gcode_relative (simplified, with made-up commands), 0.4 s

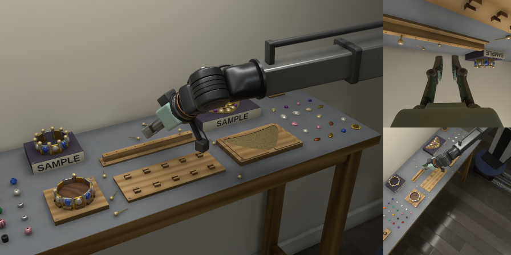R 959 -122 934, 40 -62 -68, 81 59 -5, 18. Base. Camera 1119 754 1447, -24 -83 -50, -96 28 0

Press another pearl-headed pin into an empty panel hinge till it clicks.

G91 G1 X-53.3 Y-25.9 Z-5.2 A-3.9 B-3.2 C-2.2 S18.0
